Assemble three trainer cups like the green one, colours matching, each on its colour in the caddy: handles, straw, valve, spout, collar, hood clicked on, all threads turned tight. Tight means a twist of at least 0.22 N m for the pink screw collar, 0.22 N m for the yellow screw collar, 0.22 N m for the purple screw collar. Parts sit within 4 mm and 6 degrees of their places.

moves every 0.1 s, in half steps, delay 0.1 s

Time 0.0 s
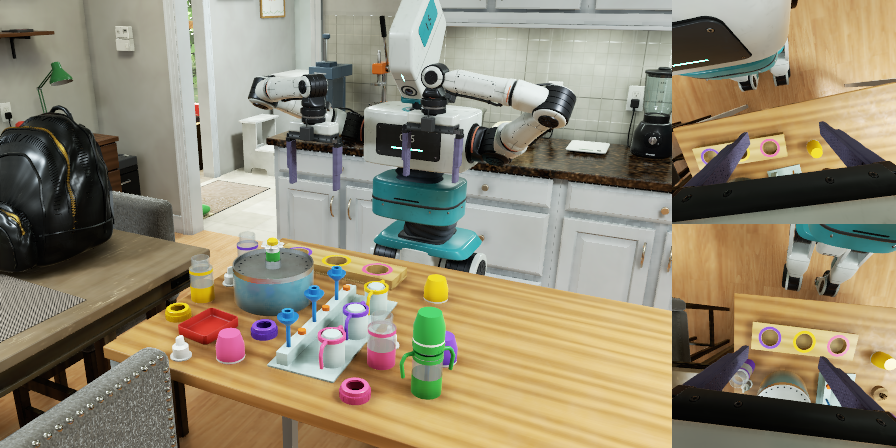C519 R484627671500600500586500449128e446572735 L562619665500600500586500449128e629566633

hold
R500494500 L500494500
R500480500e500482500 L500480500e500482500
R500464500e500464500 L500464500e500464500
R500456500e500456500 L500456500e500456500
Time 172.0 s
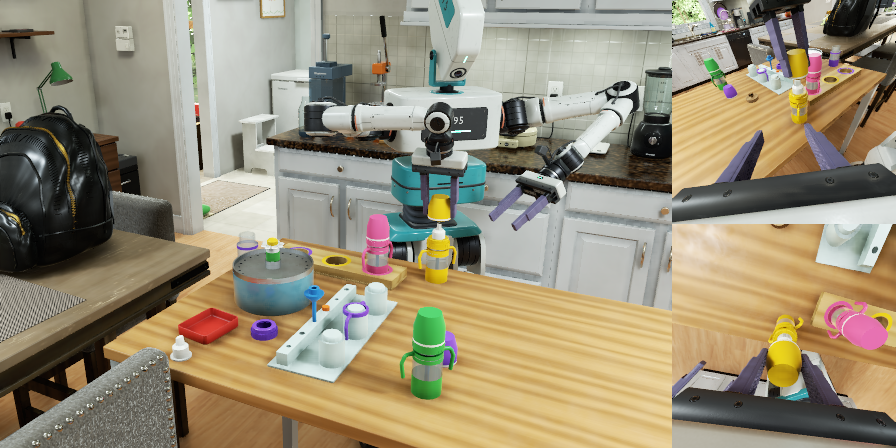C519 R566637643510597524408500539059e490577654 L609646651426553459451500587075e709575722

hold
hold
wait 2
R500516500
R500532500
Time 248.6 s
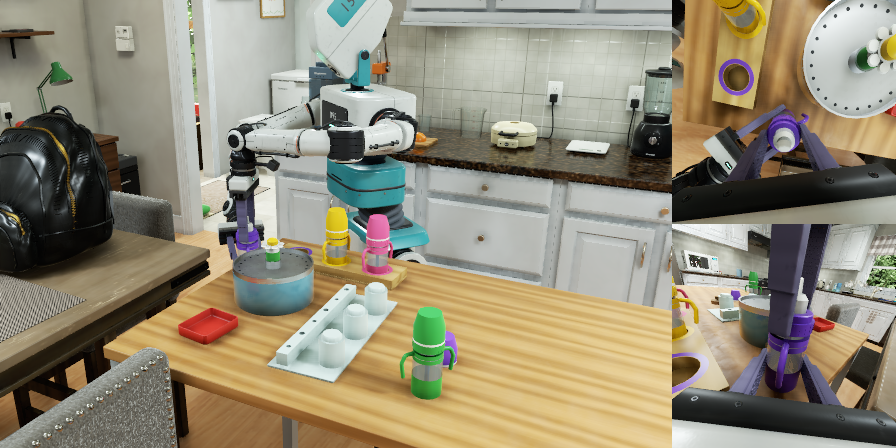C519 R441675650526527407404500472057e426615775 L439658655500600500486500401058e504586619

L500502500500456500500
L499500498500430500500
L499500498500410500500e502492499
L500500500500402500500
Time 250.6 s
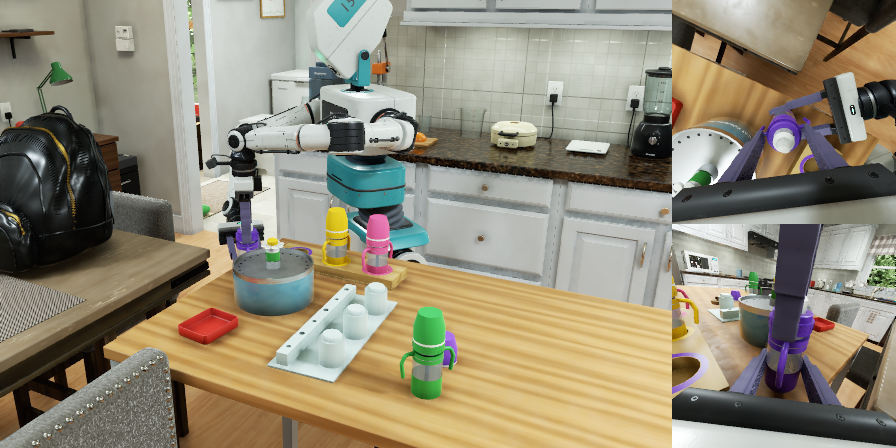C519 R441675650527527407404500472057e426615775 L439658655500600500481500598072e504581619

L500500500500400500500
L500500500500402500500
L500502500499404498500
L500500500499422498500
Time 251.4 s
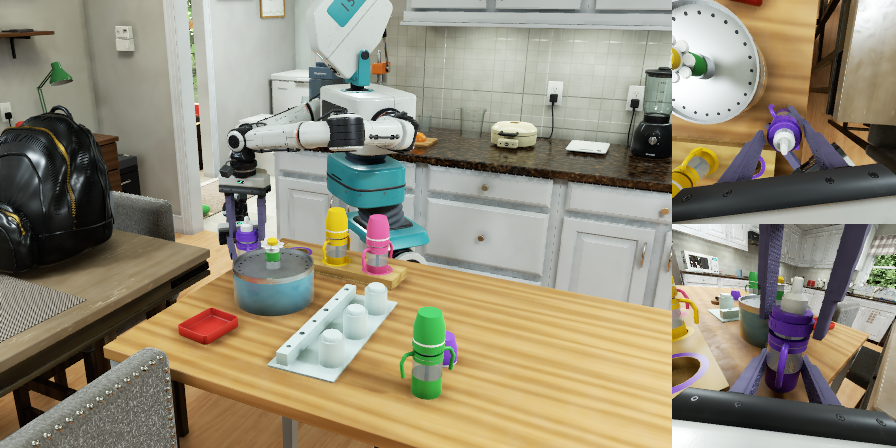C519 R441675650527527408404500472057e426615775 L439658655500600500403500525072e504579620

hold
hold
hold
hold
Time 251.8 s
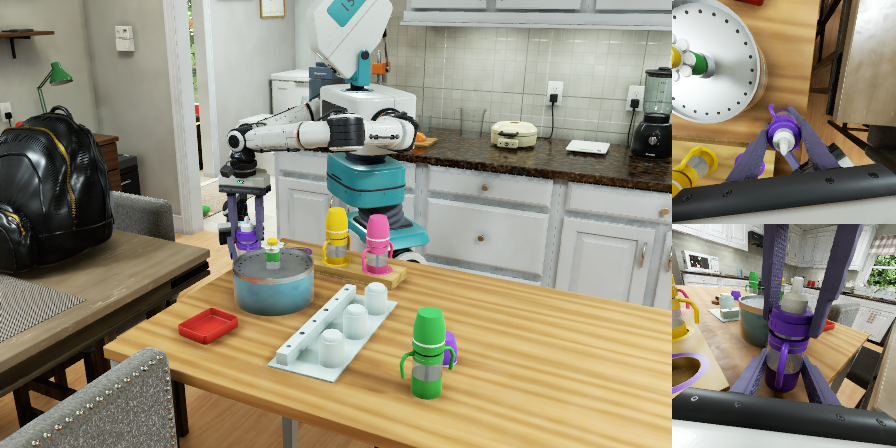C519 R441675650527527408404500472057e426615775 L439658655500600500403500525059e504579620

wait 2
L499500498500522500490
L499500498500548500500e497494503
L500500500500572500500
L500500500498592501500
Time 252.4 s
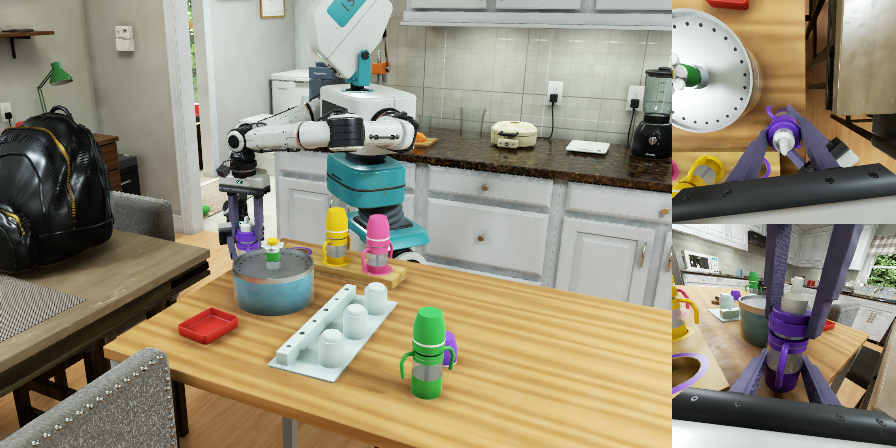C519 R441675650527527408404500472057e426615775 L439658655500600500412500548059e504579620

L500500500500600500500
L499500498500602500500
L500500500500602500500
L500500500500602500500
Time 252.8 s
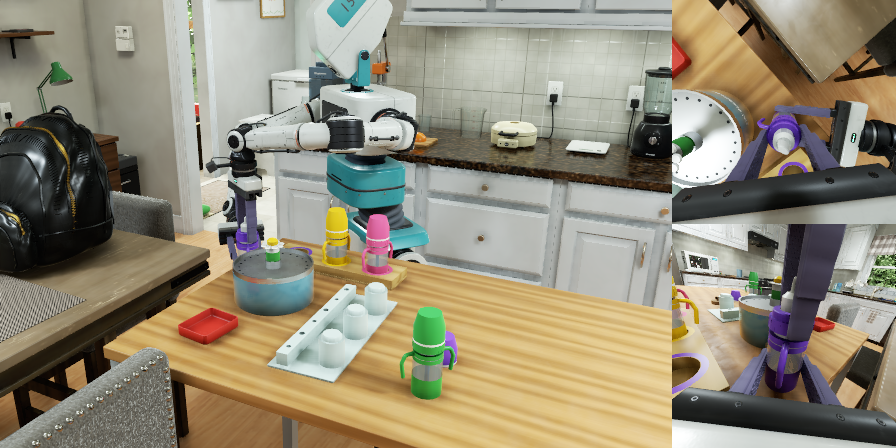C519 R441675650527527408404500472057e426615775 L439658655500600500469500595059e504581619

L500500500500604500500e500500500
L500500500500604500500
L500500500500602500500
L500500500500602500500
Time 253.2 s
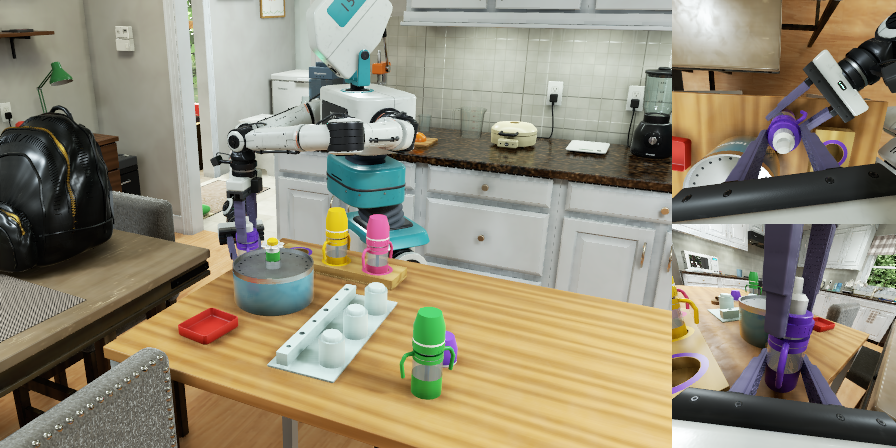C519 R441675650527527407404500472057e426615775 L439658655500600500546500589059e504582619

L500500500500602500500
L500500500500604500500
L500500500500604500500e500500500
L500500500500602500500
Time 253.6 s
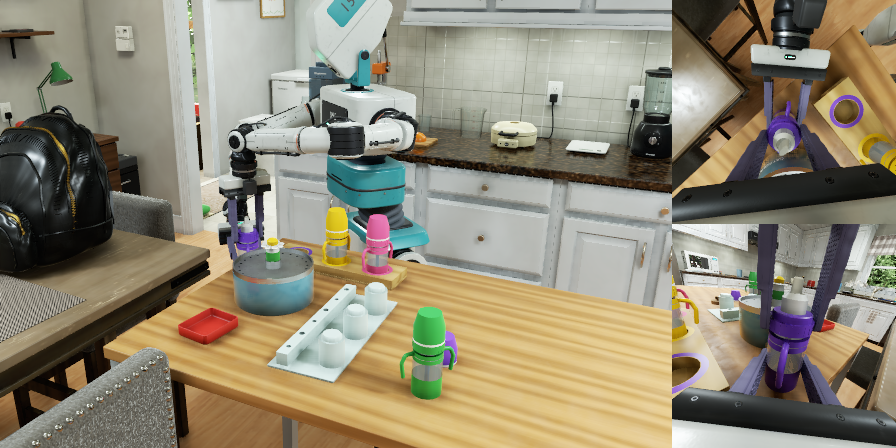C519 R441675650527527407404500472057e426615775 L439658655500600500592500539059e504584619

L500502500500602500500
L500502500499602498500
L500502500499602498500
L500502500500604500500e500500500
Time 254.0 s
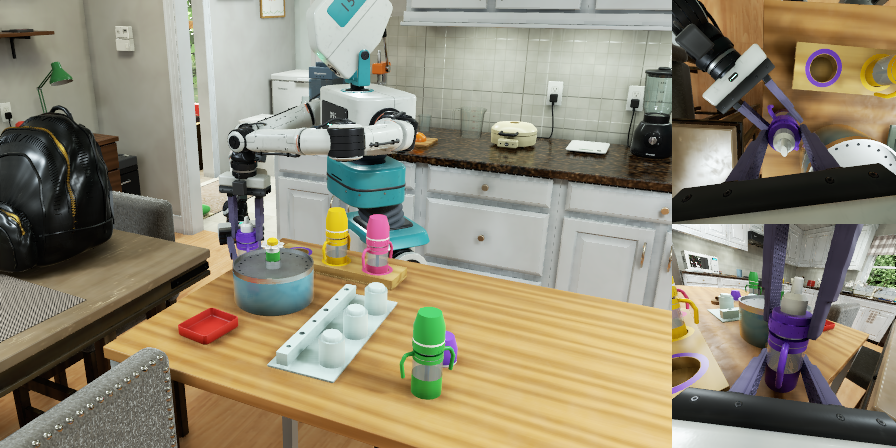C519 R441675650527527407404500472057e426615775 L439658655500600500589500454059e504585619

L500502500500604500500
L500502500499600498500
L500502500499588498500
L500502500500574500500
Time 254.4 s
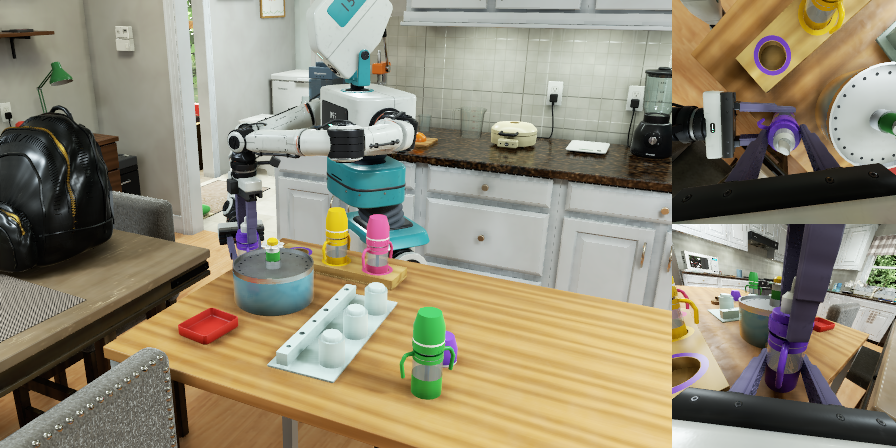C519 R441675650527527407404500472057e426615775 L439658655500600500540500408059e504585619

L500502500500556500500
L500502500500544500500
L500502500500536500500
L500500500500528500500
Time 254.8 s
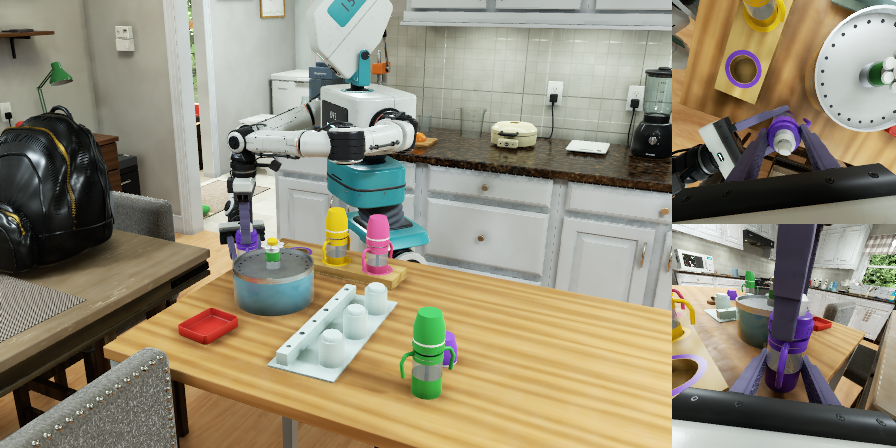C519 R440675650524527407403500475057e426616776 L439659655500600500497500400059e504586618

hold
hold
hold
R504500500501494502518 L500500500500506500516
hold
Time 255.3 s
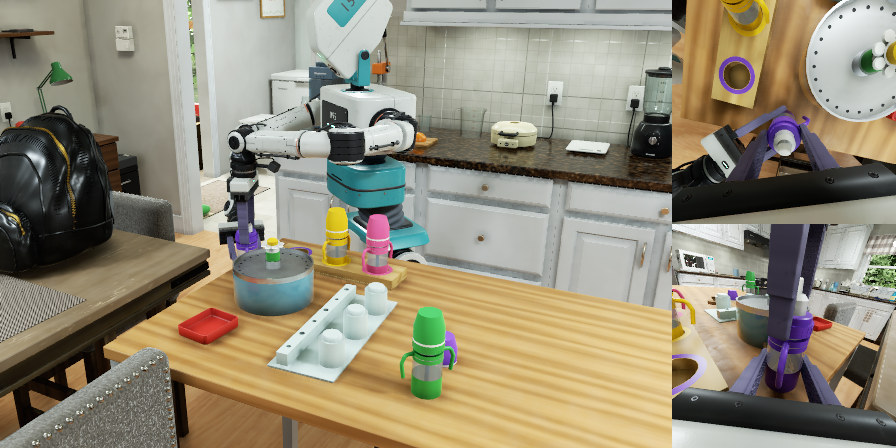C519 R440675650524527407403500475057e426616776 L439659655500600500490500401058e505586618

hold
hold
R502498499500496500500
hold
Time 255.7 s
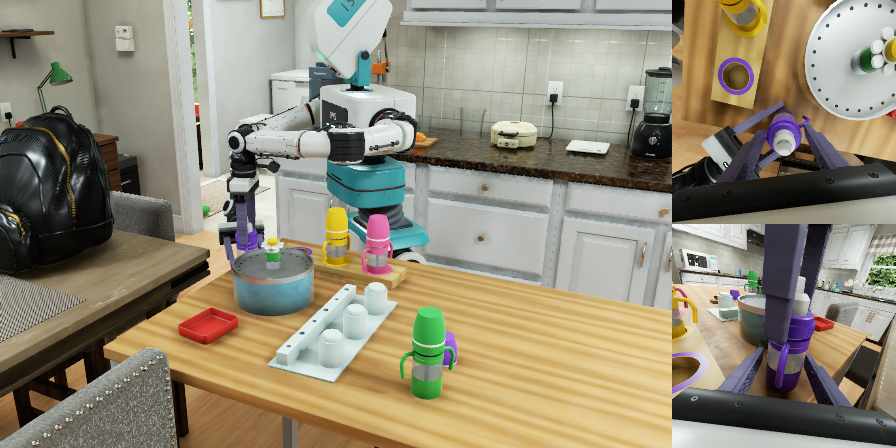C519 R440676650526528407404500473075e426615775 L439659655500600500488500401074e505586618

hold
hold
R496498517 L500482500
R492496533 L500462500e503478501
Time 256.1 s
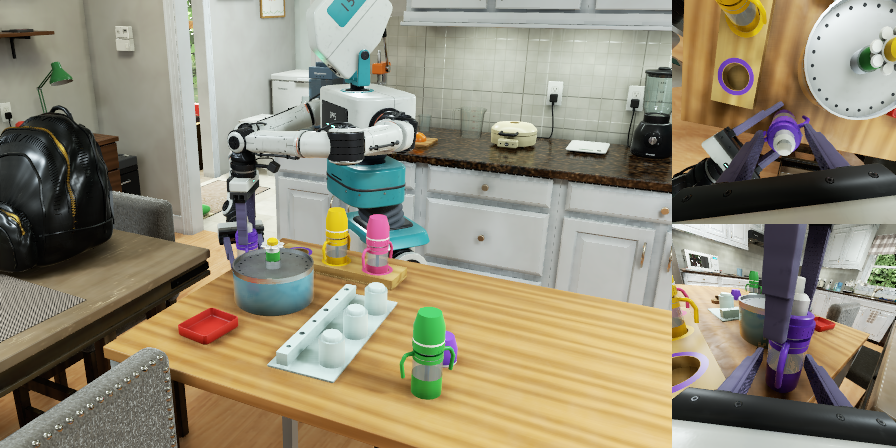C519 R440676652527528408404500472075e426614776 L439657655500600500487500401074e505586618

R486494551 L500442500e502468504
R484492562 L500432500500498500503
R483486565504504500500 L506436493500490500500
R483476565510508503500 L518448482499480498500
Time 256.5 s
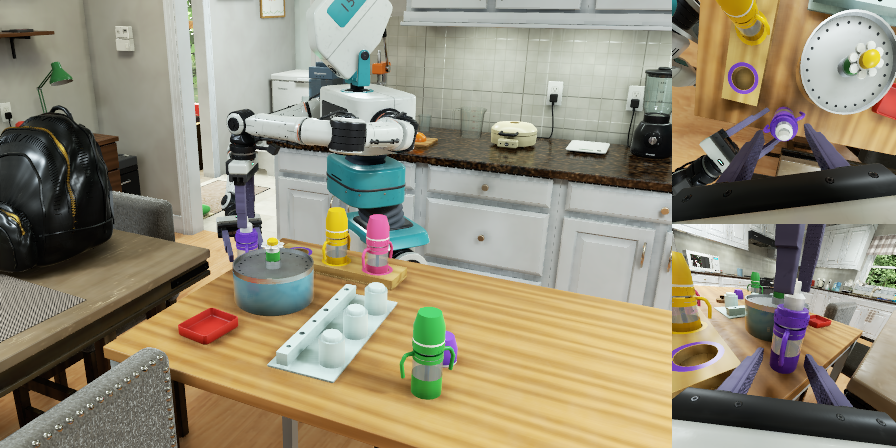C519 R437674665525529408403500474075e422611788 L440644655500600500491500400074e506579619

R482454568519514503500 L547462455499466498500
R483430570525518503500 L573474430500458500500
R487416568527520504500 L587482415500456500500
R488414565527520504500e506400562 L590488412500458500500
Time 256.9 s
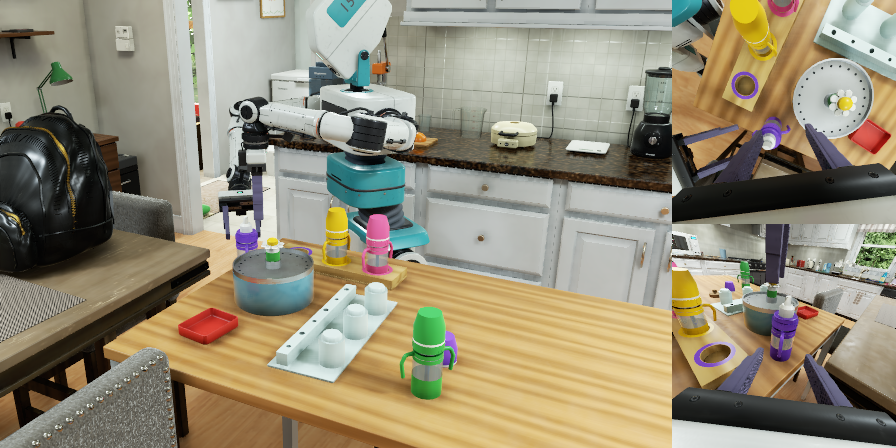C519 R433662678514542410401500485075e420601803 L451637644499600500516500401077e517578614

R489426563527520502500e512390540 L590492412499462498500
R490442556524518501500e518394527 L591496409499464498500
R491468542520514501500e516428517 L589500410499464498500
R495490530513510499500e511462511 L590500412499466498500
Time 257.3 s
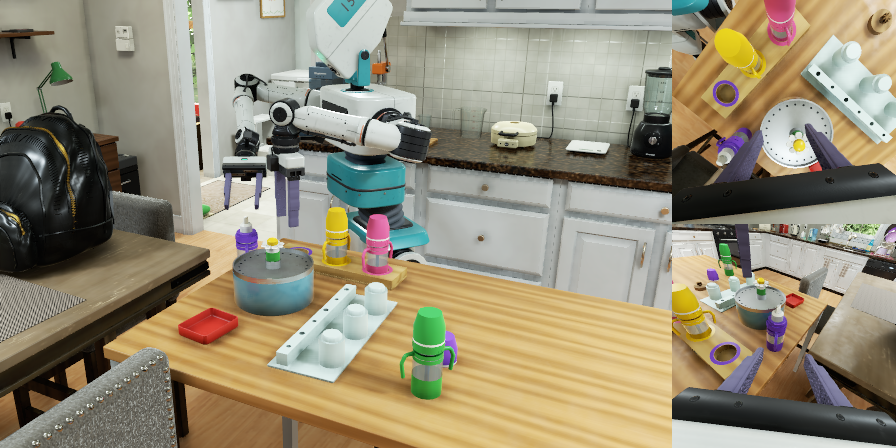C519 R431647692499560420400500501075e423577815 L474636621499600500547500412077e546584609

R495500515506506500500 L590502412499466498500
R498502505 L590504412499466498500
L589506410499466498500
L589508410499466498500
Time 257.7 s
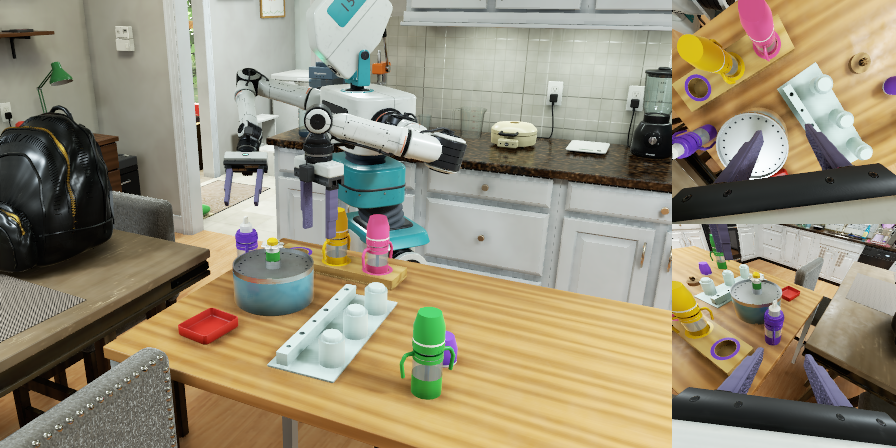C519 R430646694497562421400500503075e424575816 L494636602500600500569500427077e565590611

L590510412499468498500
L590512412499468498500
L589514410499466498500e541520520
L589518410497466499500e530518516
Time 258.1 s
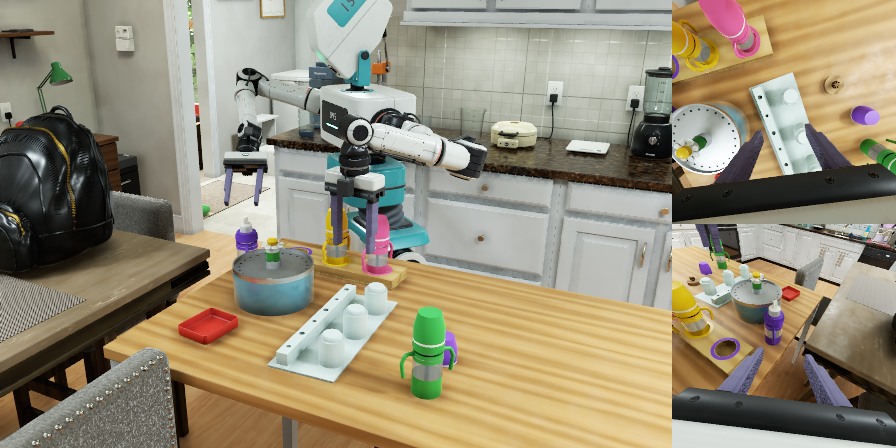C519 R430646694497562421400500503075e424575816 L511639585500600501583501444077e574594615

L587520411497466499500e522516513
L587522411497464499500
L586528413497464499500
L586534413497464499500
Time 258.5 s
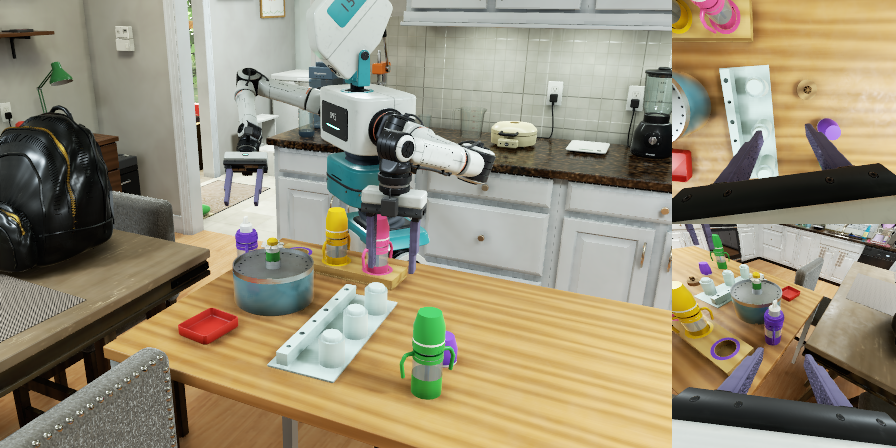C519 R430647694497562421400500503075e424575816 L531644565500600501595500469077e580597617

L582544415497462499500
L575552418497460499500
L561560432497464499500
L544564450497468499500
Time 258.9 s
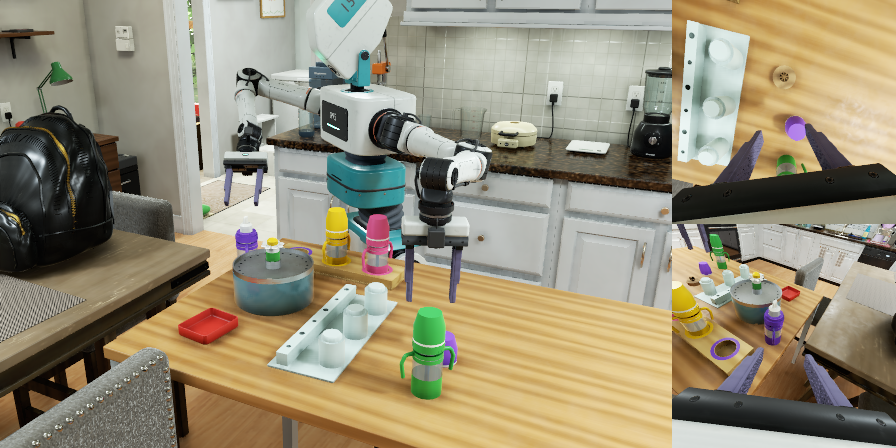C519 R430646694497562421400500503075e424575816 L551656546500600502600500501077e577595616

L525552471497476499500
L509536485497486499500
L500518494497494499500
hold
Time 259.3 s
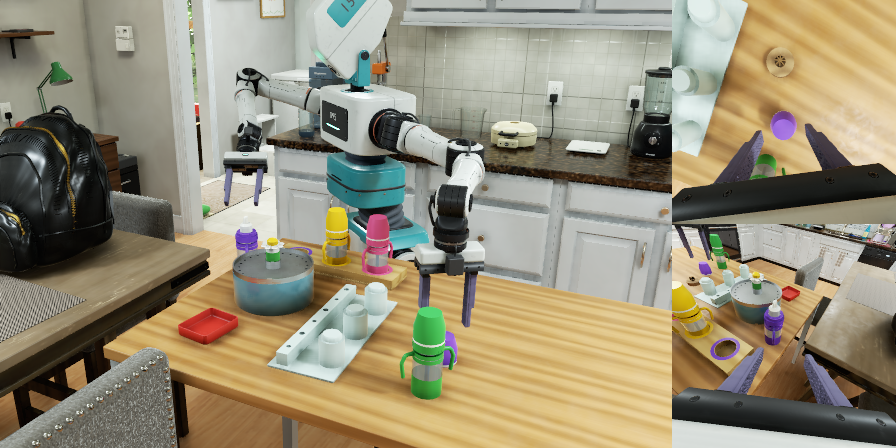C519 R430647694497562421400500503075e424575816 L554664542500600501599500514077e574595614

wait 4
L500500500
hold
hold
L500522500
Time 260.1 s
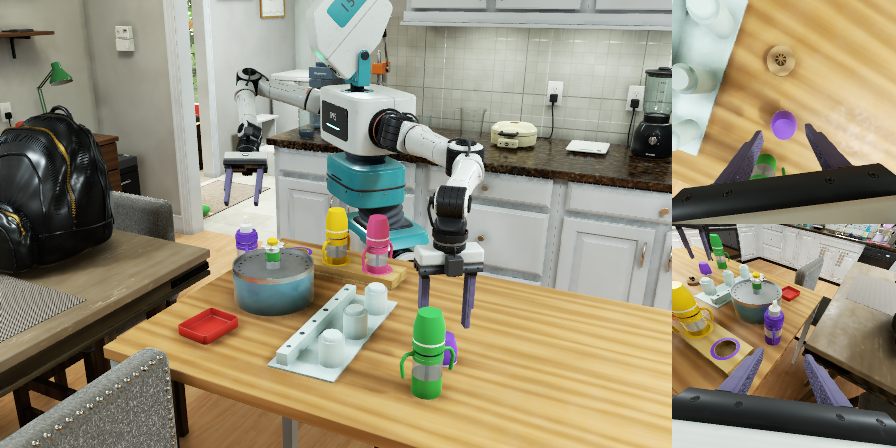C519 R430646694497562421400500503075e424575816 L554664542500600500599500514077e574595615

L500546500
L499564498
L497568499
L498554501
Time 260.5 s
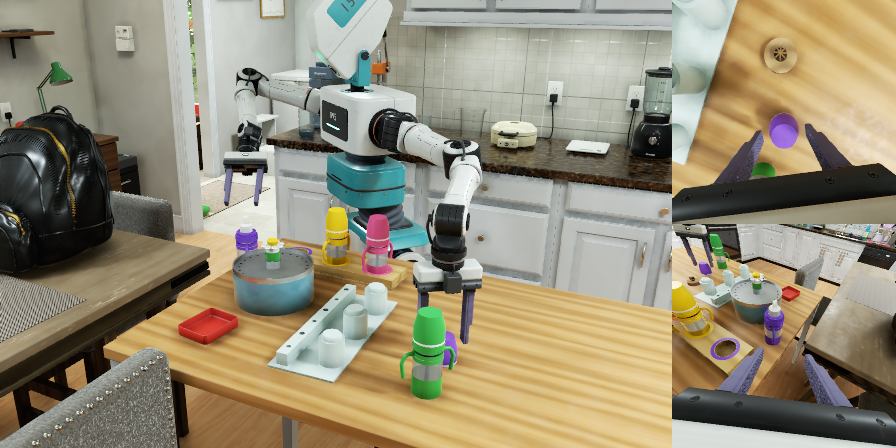C519 R430647694497562421400500503075e424575816 L554675542500600501599500514077e572595614

L500532500498500501500
L500514500
L500504500
hold
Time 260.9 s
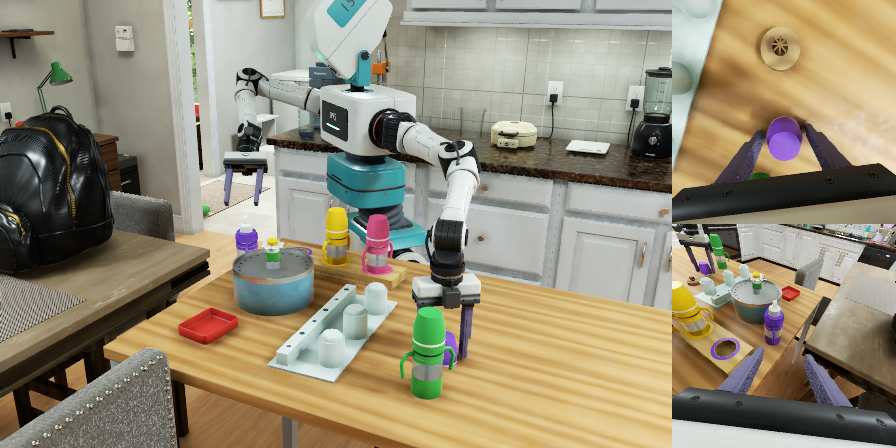C519 R430646694497562421400500503075e424575816 L554682542500600500599500514077e571595613

L500500500500500500474
hold
hold
hold
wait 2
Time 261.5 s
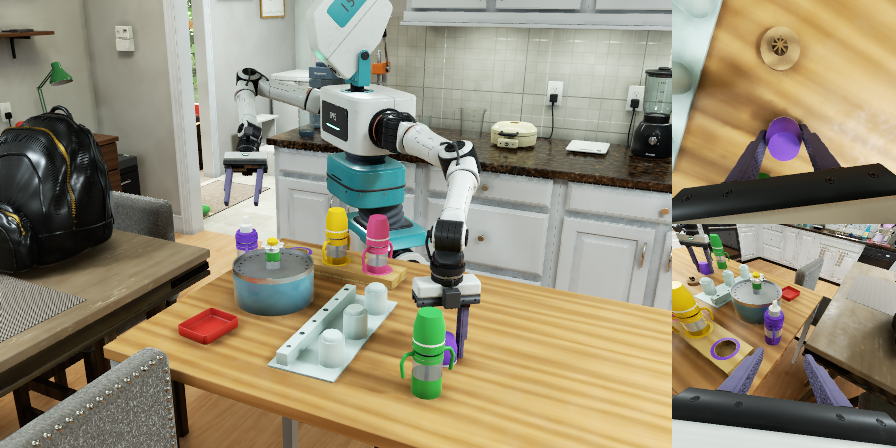C519 R430647694497562421400500503075e424575816 L554682542500600500599500514059e571595613

hold
hold
L500484500
L496464502
L488436513
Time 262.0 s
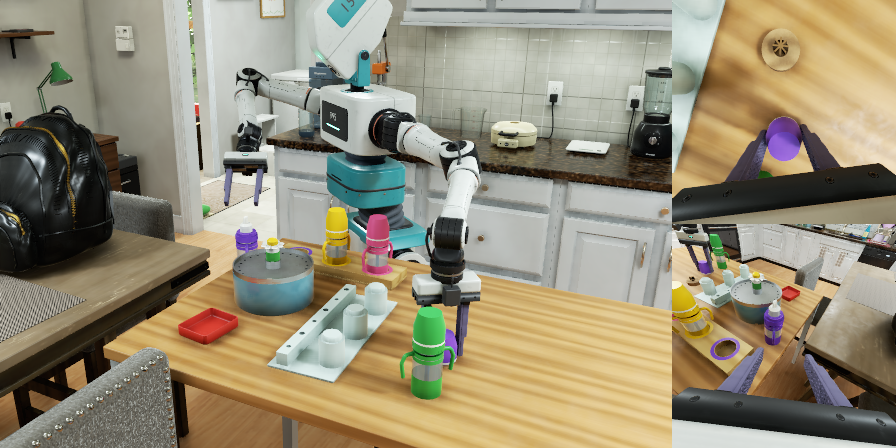C519 R430647694497562421400500503075e424575816 L554678542500600500599500514059e572595614

L474414526
L459410543
R500500500 L443420557
L431432569
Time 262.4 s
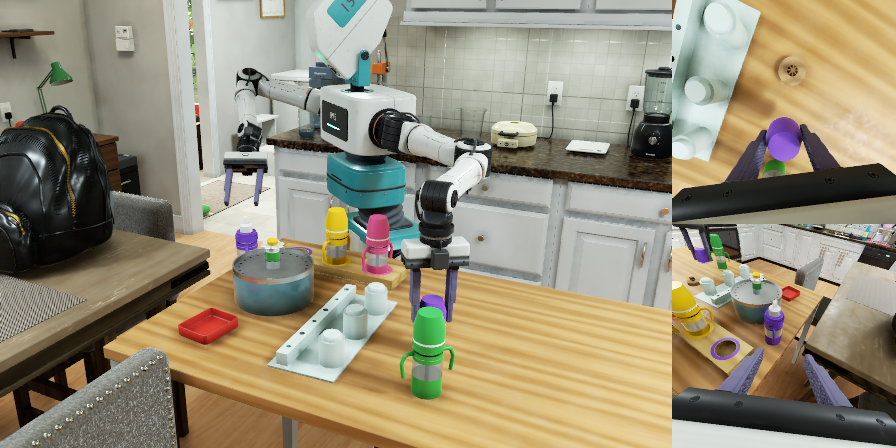C519 R430647694497562421400500503075e424575816 L545659551500600499599500514059e581595618

L425442576
L422452579e501504502
L419460582e492506497
L415466584e488498492
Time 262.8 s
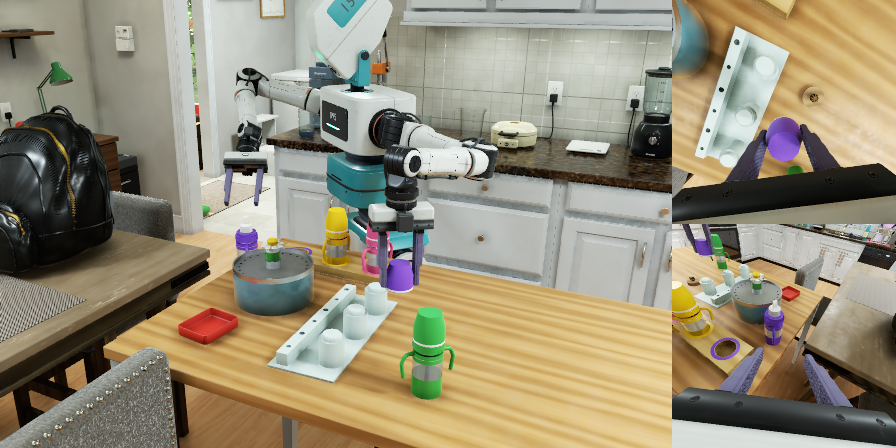C519 R430647694497562421400500503075e424575816 L528648568500600498599500514059e582596619

L416470586e478494487
L414476587
L414476587
L414480587
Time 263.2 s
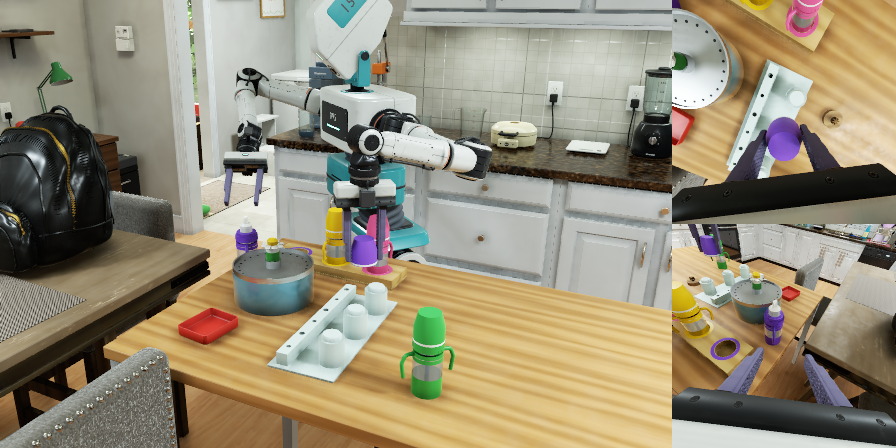C519 R430646694497562421400500503075e424575816 L510641586500600498599500514059e576594615

L414484587
L414484587
L414486587
L414488587e427476484
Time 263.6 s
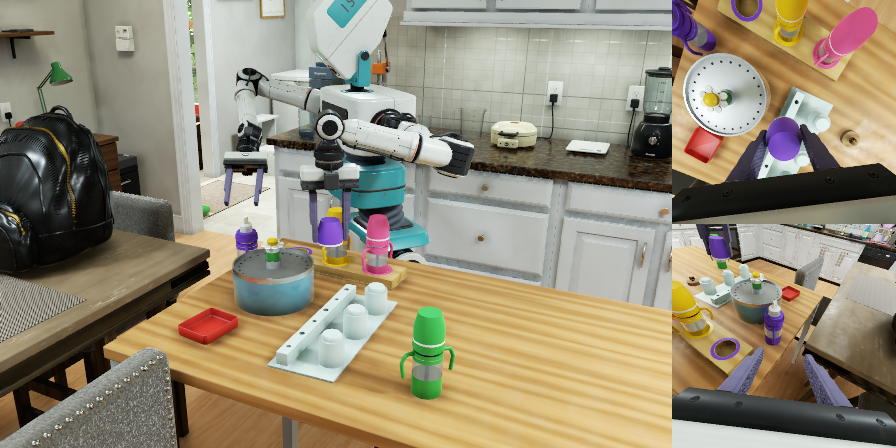C519 R430646694497562421400500503075e424575816 L491638605501600499599499514059e562591610

L415490584
L415490584
L416494586
L415494584
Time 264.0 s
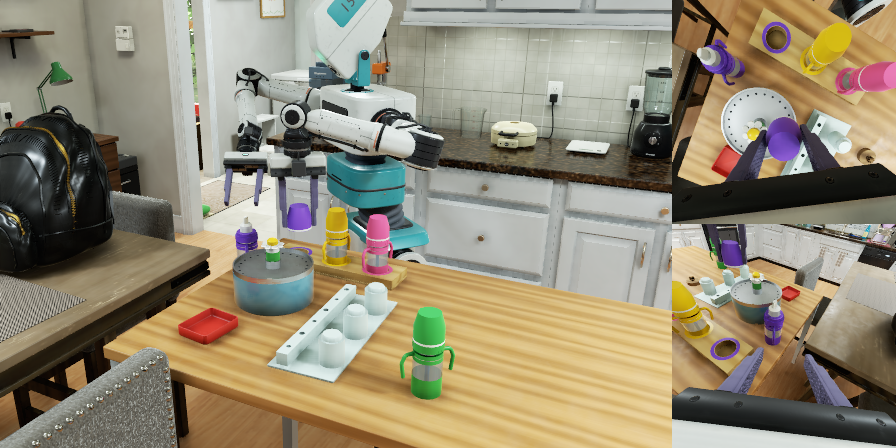C519 R430647694497562421400500503075e424575816 L474636622501600499599499514059e548586608

L415496584e403476511
L415498584e402478518
L416500581e405482526
L426504573e413484531
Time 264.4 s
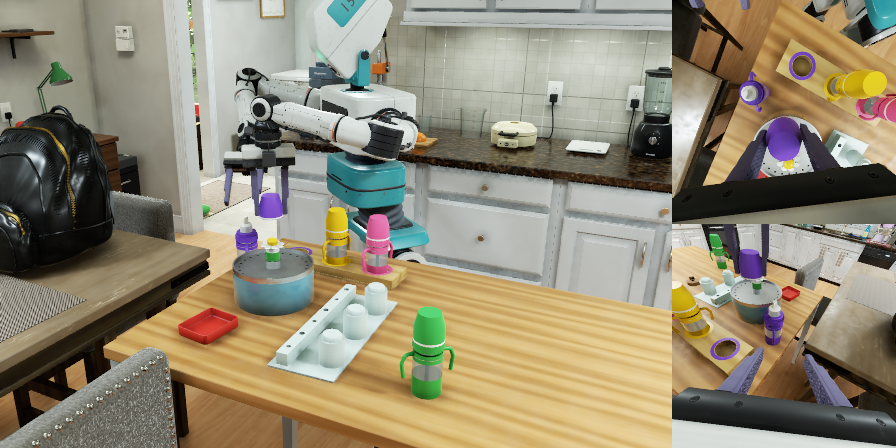C519 R430646694497562421400500503075e424575816 L455635640501600499599499514059e525582611

L439504562
L457504543
L476506525
L489504511
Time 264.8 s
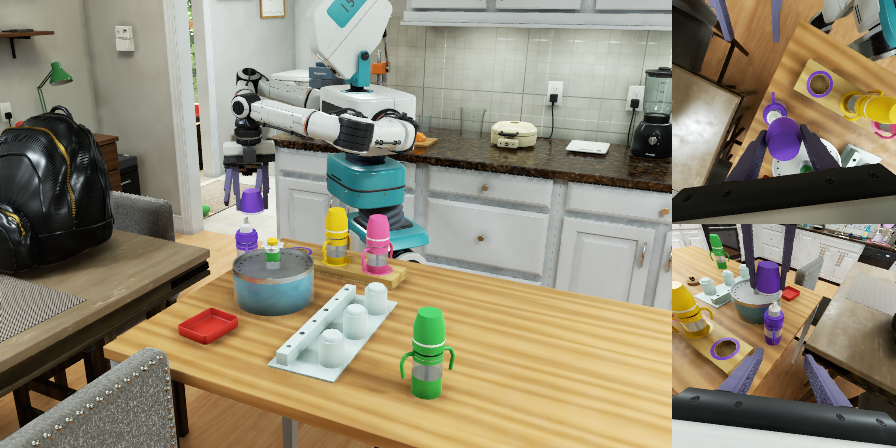C519 R430646694497562421400500503075e424575816 L443636653501600499599499514059e508579618

hold
hold
hold
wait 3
L487506510
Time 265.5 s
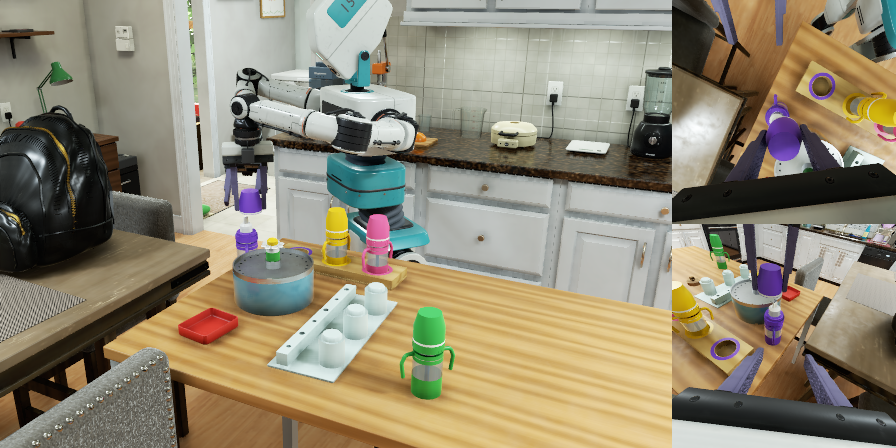C519 R430647694497562421400500503075e424575816 L443637653500600500599500514059e508579618

L474514517
L480536515
L491556506501500502500
L498558501
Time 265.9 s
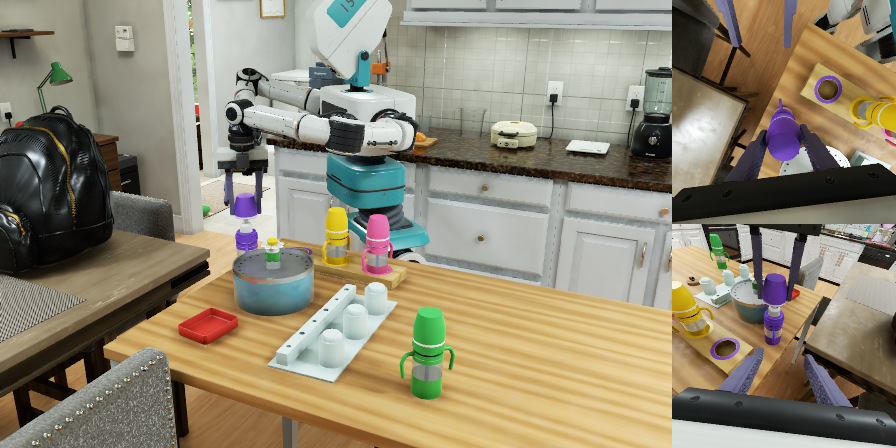C519 R430647694497562421400500503075e424575816 L439644656500600500599500514059e504582619

L500552500
L500538500
L500524500
L500512500
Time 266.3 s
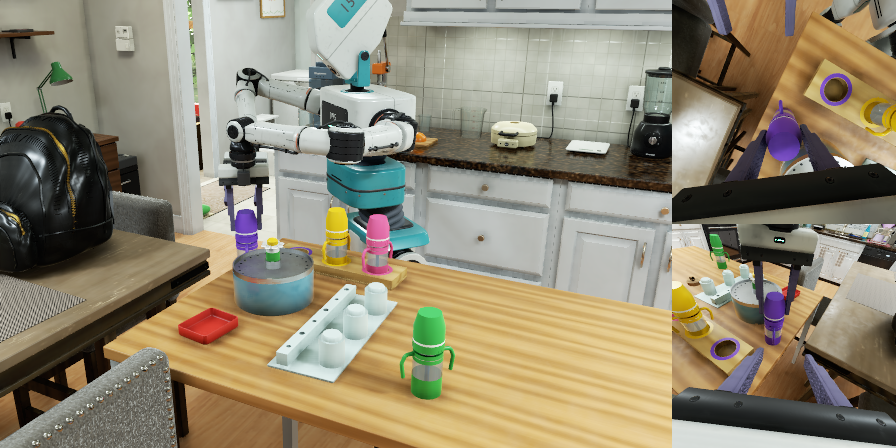C519 R430647694497562421400500503075e424575816 L439652656500600500599500514059e504586619

L500504500
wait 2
L500508500
L500514500
L500520500
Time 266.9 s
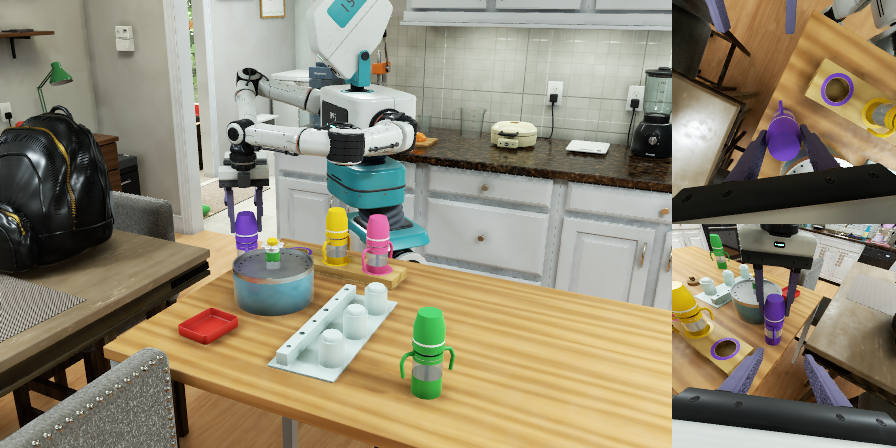C519 R430646694497562421400500503075e424575816 L439653656499600500599501514059e504587619

L500526500
L502532499
L500536500
L500538500
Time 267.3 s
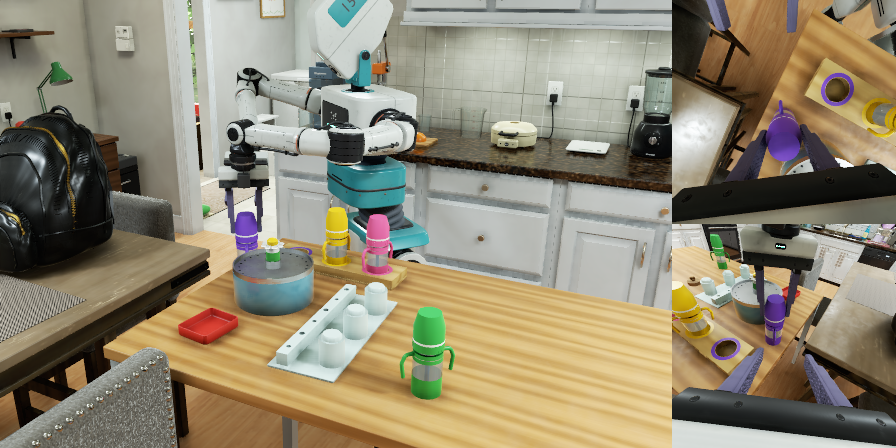C519 R431646694497562421400500503075e424575816 L439653656500600499599500514059e504587619

L500542500
hold
L502540499
L502534499
L502526499
L502518499
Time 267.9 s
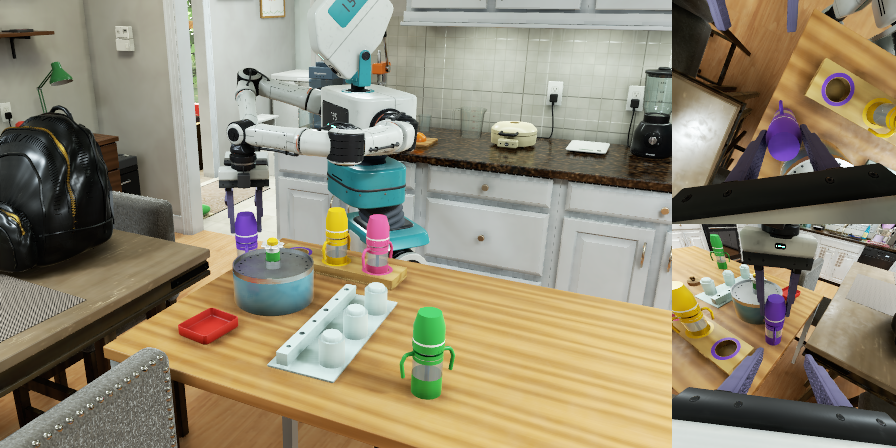C519 R431646694497562421400500503075e424575816 L439654656499600500599501514059e504587619

L503510501
hold
hold
hold
L500488500
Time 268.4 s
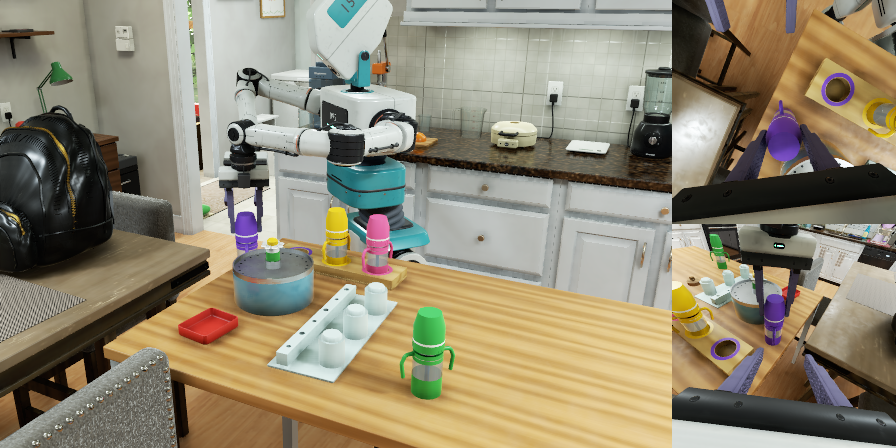C519 R430646694497562421400500503075e424575816 L439653656499600500599501514059e504587619

L505468502
L525448514
L552444527e526470489
L579452539e537472485
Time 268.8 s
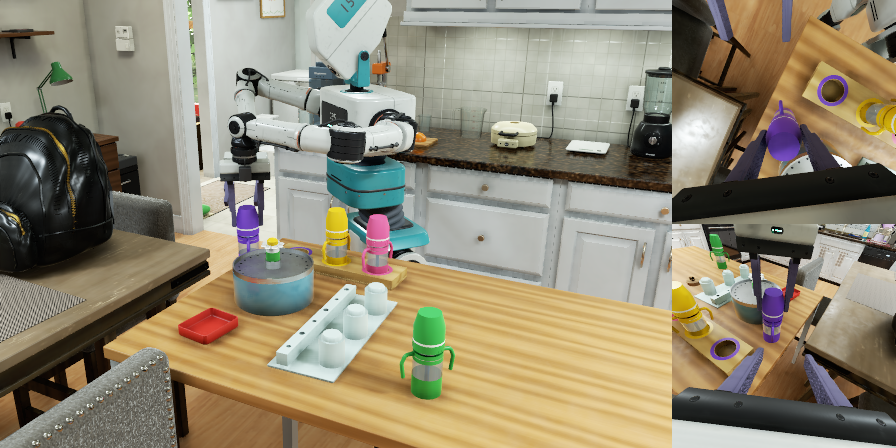C519 R430646694498562421400500503075e424575816 L443646658499600500599501514059e507583617

L598464549e543482483
L597480547e538486487
L584492542e529492491
L560500530
